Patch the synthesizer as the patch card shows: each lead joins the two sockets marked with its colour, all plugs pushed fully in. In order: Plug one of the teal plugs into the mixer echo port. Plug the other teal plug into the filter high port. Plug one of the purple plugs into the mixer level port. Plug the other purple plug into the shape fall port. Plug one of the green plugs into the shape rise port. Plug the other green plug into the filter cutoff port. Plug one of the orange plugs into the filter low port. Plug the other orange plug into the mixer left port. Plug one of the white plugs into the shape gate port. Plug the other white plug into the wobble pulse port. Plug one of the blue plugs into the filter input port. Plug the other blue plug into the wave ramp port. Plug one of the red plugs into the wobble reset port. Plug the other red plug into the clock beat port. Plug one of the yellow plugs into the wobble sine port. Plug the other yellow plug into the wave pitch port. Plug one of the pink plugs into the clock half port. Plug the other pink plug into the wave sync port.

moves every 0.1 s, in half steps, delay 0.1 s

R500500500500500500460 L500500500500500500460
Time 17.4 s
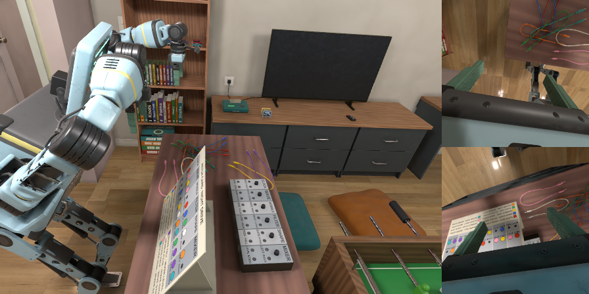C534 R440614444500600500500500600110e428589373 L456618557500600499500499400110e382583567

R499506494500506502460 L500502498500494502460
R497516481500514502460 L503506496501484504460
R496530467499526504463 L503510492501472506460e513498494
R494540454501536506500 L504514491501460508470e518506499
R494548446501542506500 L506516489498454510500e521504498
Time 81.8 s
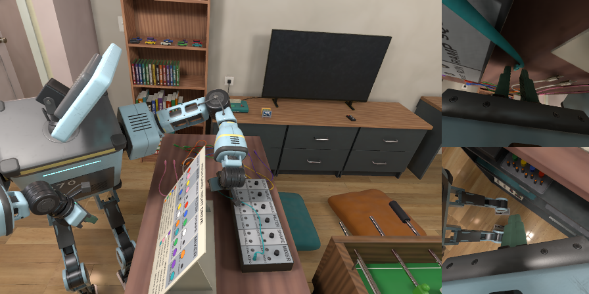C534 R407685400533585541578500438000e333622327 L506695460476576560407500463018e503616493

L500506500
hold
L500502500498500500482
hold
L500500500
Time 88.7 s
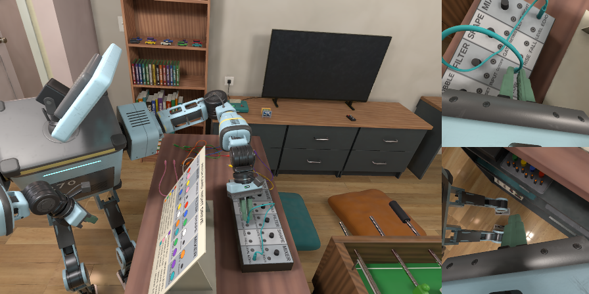C534 R407685400533585541578500438000e333622327 L534681406516586451405500467008e502621505

L500514502
L500516502
L500518502
L500522502
L500522502
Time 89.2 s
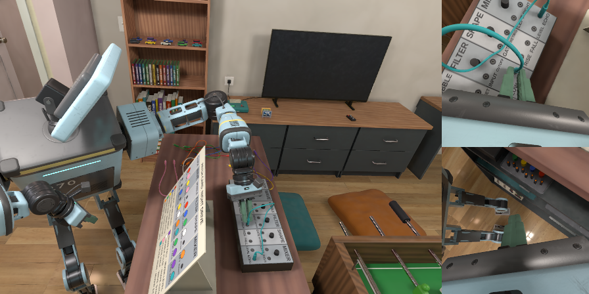C534 R407685400533585541578500438000e333622327 L534682406517585451405500467008e502622505

L500500500502500500500
hold
L500500500
hold
hold
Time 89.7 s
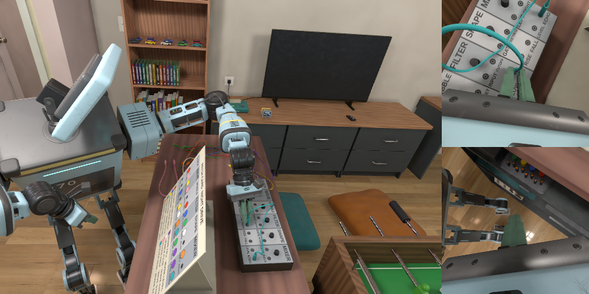C534 R408685400533585541578500438000e333622327 L534683405517586451405500467008e502622505

hold
L500504502502500500500
L500506502
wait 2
L500516502505500503500
L500524500507500504500
L500534500509500504500
L500542500511500507500
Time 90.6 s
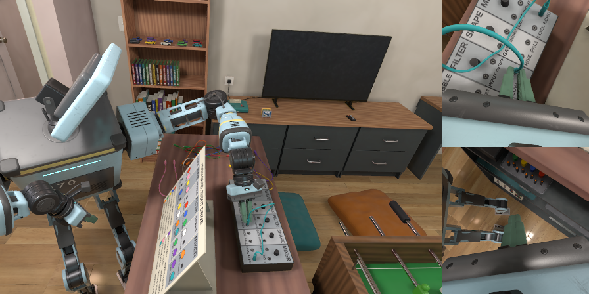C534 R407685400533585541578500438000e333622327 L534683405517586452405500467008e502620503

hold
L500542502
hold
hold
L500540502503500505500
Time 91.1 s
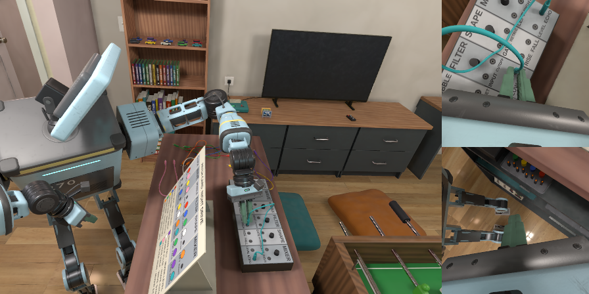C534 R407685400533585541578500438000e333622327 L534683405516587454405500467008e502620502

L500540502499500504500
L499538504498500502500
L499538506498500502500
L499534506498500502500
L499534506498500502500
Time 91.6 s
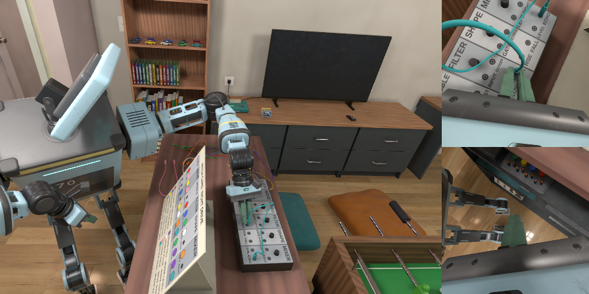C534 R407685400533585541578500438000e333622327 L534684405518583448405500468008e502623506

hold
hold
hold
L499530504509500506500
L499530504511500507500
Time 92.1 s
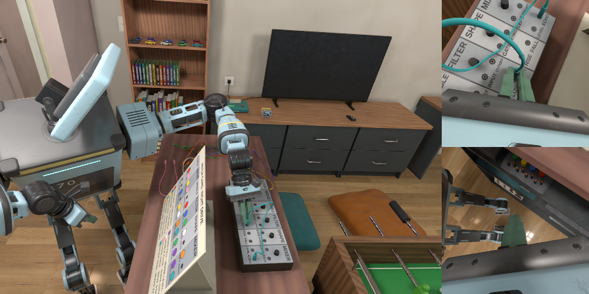C534 R407685400533585541578500438000e333622327 L534684406519582445405500468008e502626508

L499528504513500507500
L499528504513500507500
hold
hold
hold
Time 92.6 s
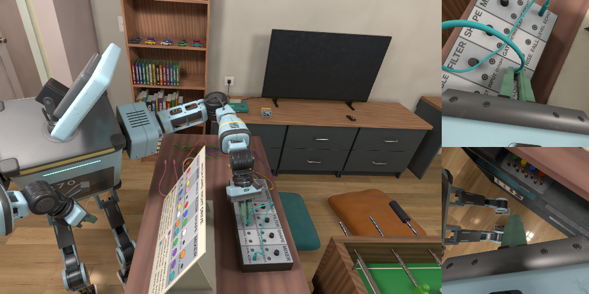C534 R407685400533585541578500438000e333622327 L534684405517584449405499468008e502623506

L499532504511498505500
L499536504515498505500
L499540504
L499542504
hold
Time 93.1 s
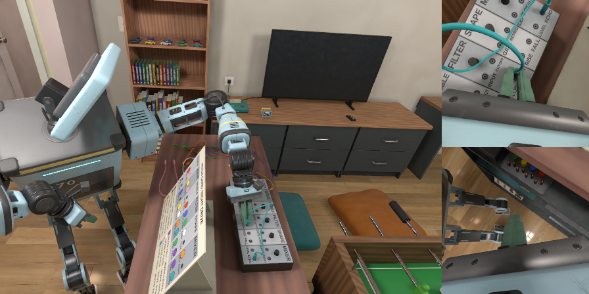C534 R407685400533585541578500438000e333622327 L534684405517586451406500467008e502621504

L499544506509500506500
hold
L499542504
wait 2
L499526504
L499514504509500504510
L499512504507500504508
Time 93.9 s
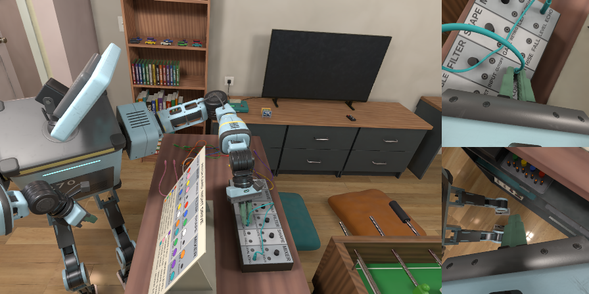C534 R407685400533585541578500438000e333622327 L534685405517586452406500467009e502621503

hold
hold
hold
hold
hold
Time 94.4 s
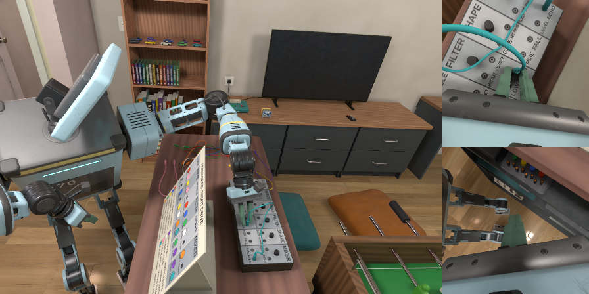C534 R407685400533585541578500438000e333622327 L534685406516588454406500467016e502620502

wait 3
L499488506505500503500
L497466514509500504500
L494436517512500503500
L491422523516500503500
L490418525517500506500
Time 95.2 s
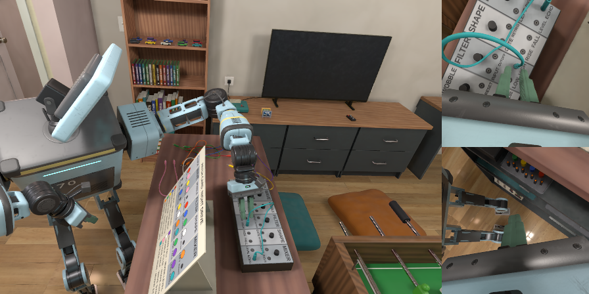C534 R408685400533585541578500438000e333622327 L534678408514590460406500467017e501617503

L491426523517500506500
L494440517513500505500
L497458512509500504500
L499478506
hold
